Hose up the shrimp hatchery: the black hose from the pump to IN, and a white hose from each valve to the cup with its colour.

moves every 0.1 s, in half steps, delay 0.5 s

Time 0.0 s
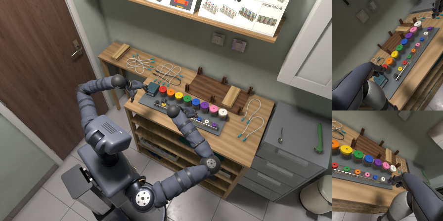C555 R520774430500600500575500566096t515488623i521606624m504606625r487607622l472604602e545742346 L450765467500600500425500434096t515512623i521394624m504394625r487393622l472396602e363756469

hold
Rm500498500
Ri498500500m500481499r500489501l500498501
Ri496500500m500456485r500458494l502476507
Ri495500500m502446462r502437467l506446496
Rm502461457r503451448l507440468
Ri498500500m502484471l505464455
Rl501490466
Rm500499494l500501485
Rm500500495r500500498
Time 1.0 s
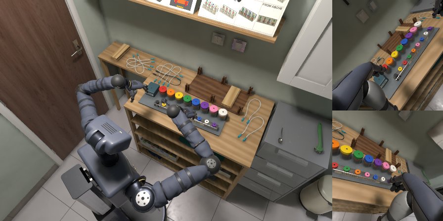C555 R520774430500600500575500566079t515488623i517606624m504559608r488560612l474574609e545742346 L450765467500600500425500434096t515512623i521394624m504394625r487393622l472396602e363756469

Rr500501496l500501497
R497502500500500503500r500501496
R492506499499500508500r500500498
R485512497501500514500r500500499
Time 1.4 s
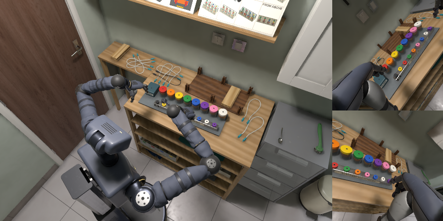C555 R520774430500600500575500566072t515488623i515605624m506543577r490539570l479538562e545742346 L450765467500600500425500434096t515512623i521394624m504394625r487393622l472396602e363756469

R479514496501500520500e507508489
R472516494500502526500e507510489
R467518494500502531500e507514489
R458520493500502538500e507520489
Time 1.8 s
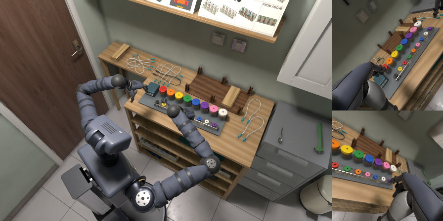C555 R519775430496600500575503566072t515488623i515606624m506544574r490540567l478539559e545743346 L450765467500600500425500434096t515512623i521394624m504394625r487393622l472396602e363756469

R454516491501504543500e509522485
R449512488501506548500e510528481
R443506487499508555500e509528482
R439498485498510561500e510532481
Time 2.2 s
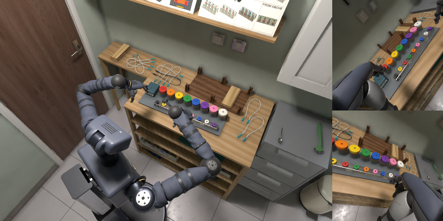C555 R513779429479598500574516565072t515488623i515606624m506544574r490540566l478539559e546746345 L450765467500600500425500434096t515512623i521394624m504394625r487393622l472396602e363756469

R438488484496512565500e510532477
R439480482493514570500e510532474
R442466483491518574500e509536472
R448454483487520580500e507540471
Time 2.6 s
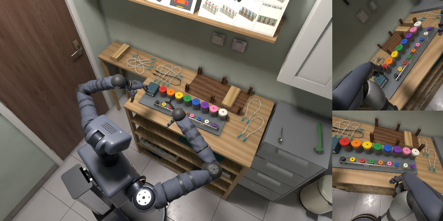C555 R501781426447584502567541562072t515488623i515606624m506544574r490540566l478539559e548751341 L450765467500600500425500434096t515512623i521394624m504394625r487393622l472396602e363756469

R457440486484520582500e506540469
R470432486480522586500e505542468
R486422489476524591500e504544463
R506416492473526594500e503542459
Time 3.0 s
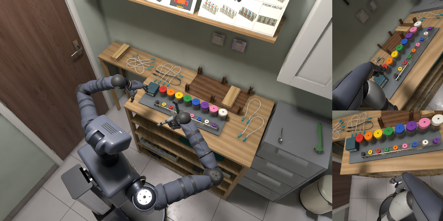C555 R484774423410542508540576551072t515488623i515606624m506544574r490540566l478539559e550758336 L450765467500600500425500434096t515512623i521394624m504394625r487393622l472396602e364756469

R527412496469526595500e502540458
R546412499466526597500e500538456
R568416501464524601500e498542453
R591424504464526604500e495540450
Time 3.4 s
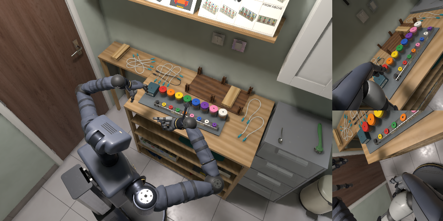C555 R479759421403490521499593537072t515488623i515606624m506544574r490540566l478539559e551766329 L450765467500600500425500434096t515512623i521394624m504394625r487393622l472396602e363756469

R615434505461526607500e494538445
R635448501459526611500e493532441
R648468495457528612500
R652490487457530609500
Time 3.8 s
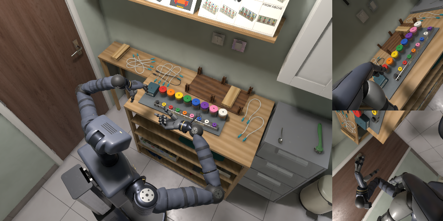C555 R492736422443435550434573519072t515488623i515606624m506544574r490540566l478539559e551774320 L450765467500600500425500434096t515512623i521394624m504394625r487393622l472396602e363756469

R646512480458528607500
R633532470461526601500
R615548461462526596500
R595560451462526590500e486504442
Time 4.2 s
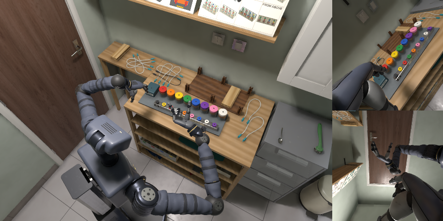C555 R523726423512437577403510523072t515488623i515606624m506544574r490540566l478539559e550780307 L450765467500600500425500434096t515512623i521394624m504394625r487393622l472396602e363756469

R575568444463524587500e486502445
R559574439464524583500e485502450
R544574433466524579500e485498450
R530572429468526575500e487490452
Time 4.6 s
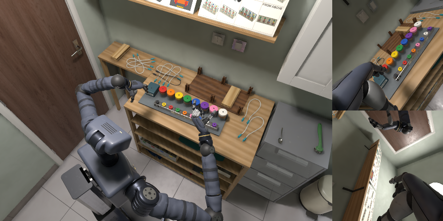C555 R552736416556488582424454546072t515488623i515606624m506544574r490540566l478539559e548782294 L450765467500600500425500434096t515512623i521394624m504394625r487393622l472396602e363756469

R518568424469528569500e487484456
R510562420472530564500e486484457
R503556421474530560500e487484462
R495550421476532556500e488482463
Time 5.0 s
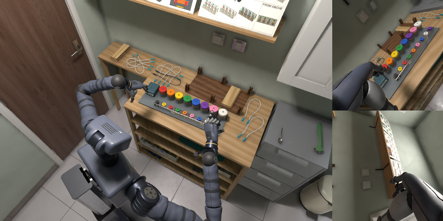C555 R564754402559544567469436570072t515488623i515606624m506544574r490540566l478539559e545782283 L450765467500600500425500434096t515512623i521394624m504394625r487393622l472396602e363756469

R491544422476534550500e489482468
R489538424477534545500e489482470
R486532426477532539500e490482475
R483526431478530533500e492482478
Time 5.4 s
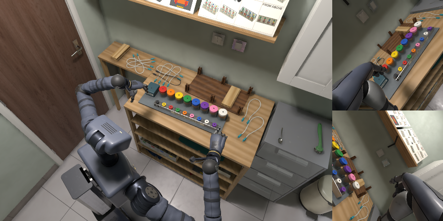C555 R564768385541580544514447584072t515488623i515606624m506544574r490540566l478539559e542779273 L450765467500600500425500434096t515512623i521394624m504394625r487393622l472396602e363756469

R482520437481530528500e493484485
R485516443483528524500e493486485
R486514447485524520500e493486488
R486510455485522517500
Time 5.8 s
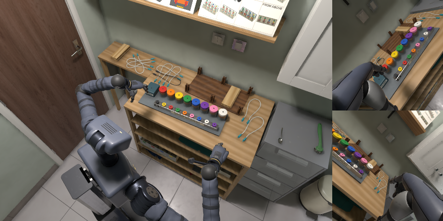C555 R561776370523594524544467583072t515488623i515606624m506544574r490540566l478539559e539775266 L450765467500600500425500434096t515512623i521394624m504394625r487393622l472396602e363756469

R487508462487518513500
R490506469490514510500e496492495
R493504475492512509500
R495502484494508505500
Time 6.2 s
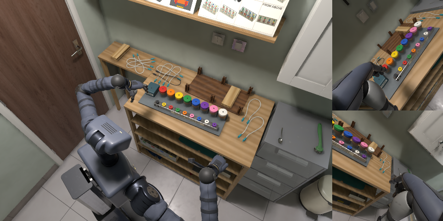C555 R557781355507599508567489574072t515488623i515606624m506544574r490540566l478539559e537772261 L450765467500600500425500434096t515512623i521394624m504394625r487393622l472396602e363756469

R498500491497504503500
hold
hold
R500500500
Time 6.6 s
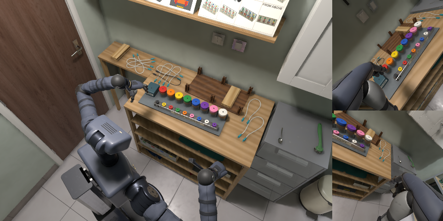C555 R554782349500600501575499567072t515488623i515606624m506544574r490540566l478539559e536770260 L450765467500600500425500434096t515512623i521394624m504394625r487393622l472396602e363756469

B500500503
B500500513
B500500526
R497500502 B500500539
R498500504 L496500501 B500500550
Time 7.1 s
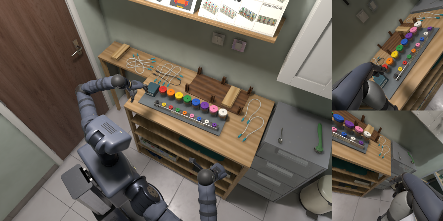C555 R554782348500600500575500566072t515488623i515606624m506544574r490540566l478539559e536769259 L450765467500600500425500434096t515512623i521394624m504394625r487393622l472396602e363756469

L496500501 B500500560
B500500568
R498500501 B500500573
B500500576
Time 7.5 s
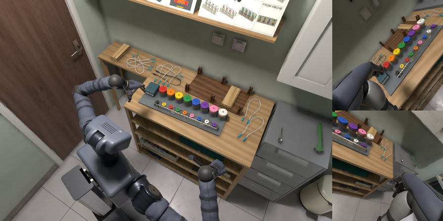C555 R553782357500600500571500571072t515488623i515606624m506544574r490540566l478539559e541769267 L442765468500600500429500429096t515512623i521394624m504394625r487393622l472396602e355756465

L498500501 B500500578
B500500577
B500500574
B500500568
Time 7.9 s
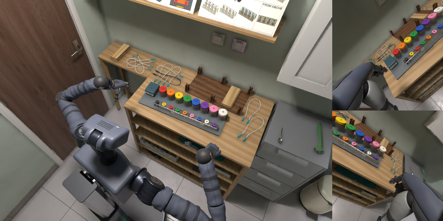C555 R547782383500600500556500583072t515488623i515606624m506544574r490540566l478539559e553769292 L416765470500600500444500417096t515512623i521394624m504394625r487393622l472396602e332756449

B500500561
B500500551
B500500540
R502498498 L502500500 B500500528
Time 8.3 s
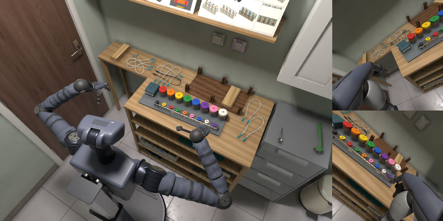C555 R534782410500600500536500593072t515488623i515606624m506544574r490540566l478539559e560770323 L387765465500600500464500407096t515512623i521394624m504394625r487393622l472396602e309755426

L504500500 B500500515
R504500498 B503500504
L504498500 B513500500
B526500499
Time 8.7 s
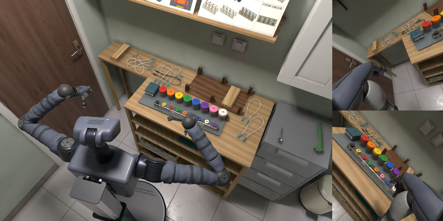C555 R522782427500600500520500598072t515488623i515606624m506544574r490540566l478539559e561770345 L367765458500600500480500402096t515512623i521394624m504394625r487393622l472396602e297755407

B539500500
B549500500
B558500500
B562500500
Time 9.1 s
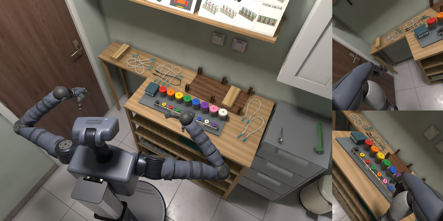C555 R520781430500600500518500598072t515488623i515606624m506544574r490540566l478539559e562769350 L365764458500600500482500402096t515512623i521394624m504394625r487393622l472396602e296756406

B563500500
B561500500
B555500500
B547500500
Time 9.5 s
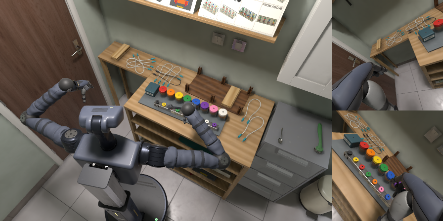C555 R525782454500600500518500598072t515488623i515606624m506544574r490540566l478539559e565769370 L369765482500600500482500402096t515512623i521394624m504394625r487393622l472396602e300756426

B535500500
B522500500
B509500502
B502500512
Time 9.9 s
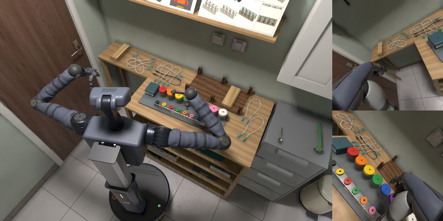C555 R529782479500600500518500598072t515488623i515606624m506544574r490540566l478539559e570769395 L374765507500600500482500402096t515512623i521394624m504394625r487393622l472396602e304756451

L498498494 B499500530
L496500498 B499500547
R496500504 B500500556
R496500504 L496502502 B500500553
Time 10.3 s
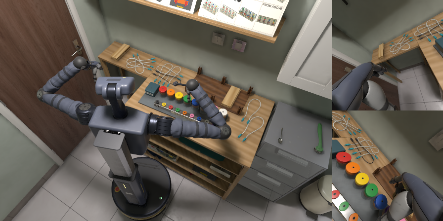C555 R530782487500600500517500598072t515488623i515606624m506544574r490540566l478539559e572769406 L375765514500600500483500402096t515512623i521394624m504394625r487393622l472396602e306756462

B500500541
B500500521
R505500497 L504498499
hold
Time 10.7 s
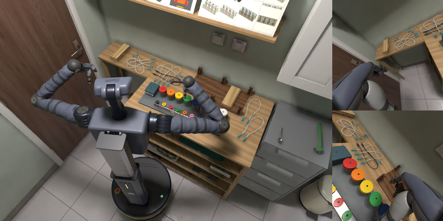C555 R517782499500600500504500600072t515488623i515606624m506544574r490540566l478539559e570769422 L359765505500600500496500400096t515512623i521394624m504394625r487393622l472396602e299756446

L504500503
hold
hold
hold
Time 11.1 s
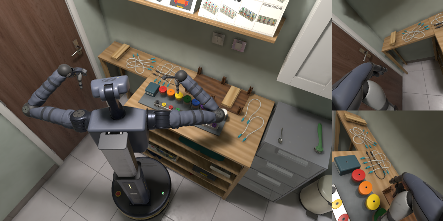C555 R511782504500600500498500600072t515488623i515606624m506544574r490540566l478539559e567769433 L353765500500600500502500400096t515512623i521394624m504394625r487393622l472396602e296756435

hold
hold
E489501
E463503
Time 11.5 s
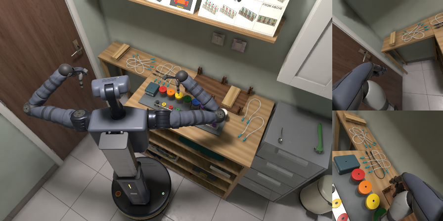C555 R511782504500600500498500600072t515488623i515606624m506544574r490540566l478539559e567769432 L353765501500600500502500400096t515512623i521394624m504394625r487393622l472396602e296756436

E429507
E397510
E375512
E369512
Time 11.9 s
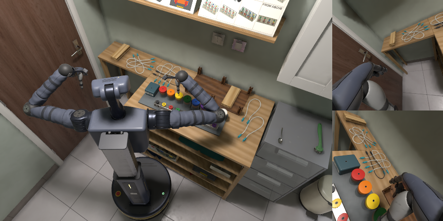C555 R511782504500600500498500600072t515488623i515606624m506544574r490540566l478539559e567769432 L353765501500600500502500400096t515512623i521394624m504394625r487393622l472396602e296756436

E378512
E403509
E438506
hold
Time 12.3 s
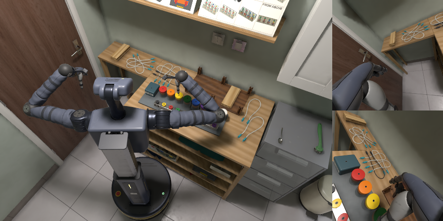C555 R511782504500600500498500600072t515488623i515606624m506544574r490540566l478539559e567769432 L353765501500600500502500400096t515512623i521394624m504394625r487393622l472396602e296756436

hold
hold
hold
hold
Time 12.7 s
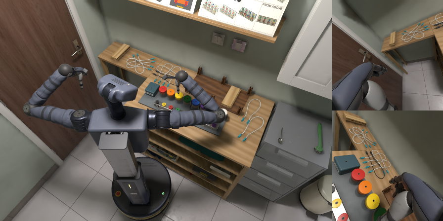C555 R511782504500600500498500600072t515488623i515606624m506544574r490540566l478539559e567769432 L353765501500600500502500400096t515512623i521394624m504394625r487393622l472396602e296756436

hold
R491492515501504502500t500503501i500497501
R481484534503508503500t500511502i500489502
R470478552501514504500t500511501i500489501
R460476568501518504500t500511500i500487497e454518605
R449478583504520505500t500509496i500489491e454488602
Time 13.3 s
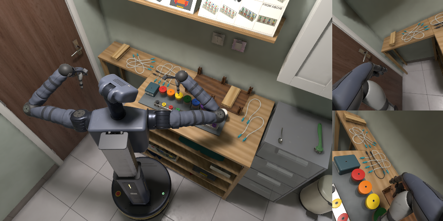C555 R511782504500600500498500600072t515488623i515606624m506544574r490540566l478539559e567769432 L353765501500600500502500400096t515512623i521394624m504394625r487393622l472396602e296756436

R444482592505522506500t500510491i501487483e446484598
R442488599506524508500t501512483i501489486e430496598
R438494605506524508500t501509486i501490492e422504592
R439502606508524506500t501511491i501490498
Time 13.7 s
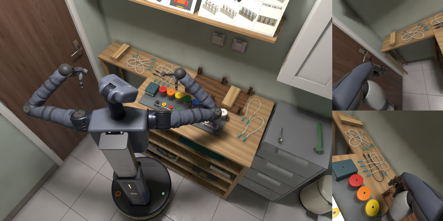C555 R505778514496600501508499600052t515500625i515591625m506544574r490540566l478539559e560775450 L353765501500600500502500400096t515512623i521394624m504394625r487393622l472396602e296756436

R439508606508524506500t500510497i500495500
R441520602508524506500t501511499i501495500
R443536598507524505500t500504499i500498499
R448558589507522505500t500505498i502489496m500500498r500501498l501500498
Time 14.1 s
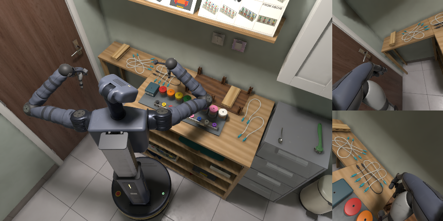C555 R494775532493600505522497597031t517514612i516576608m506544574r490540566l478539559e546773471 L353765501500600500502500400096t515512623i521394624m504394625r487393622l472396602e296756436

R454578579507518505500t500499500i500497500m501500500r500501500l501500500
R463596566507516505500t501501501m500500501r500500501
R470608552505514503500t500502500i500498501m500500501r500500501l500500501
R477614542504510502500t501512496i502489495m500500497r500500497l500500498
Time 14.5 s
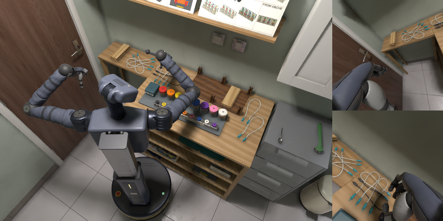C555 R481777555490599510539495592015t517526606i517568608m506544574r490540566l478539559e528773485 L353765501500600500502500400096t515512623i521394624m504394625r487393622l472396602e296756436

R482614535504508502500t500501500i500502500m500500501r499500500l500500501
R487606526504506502500i499506502m500500501r500500501l500500501
R490590519504506502500
R493570511
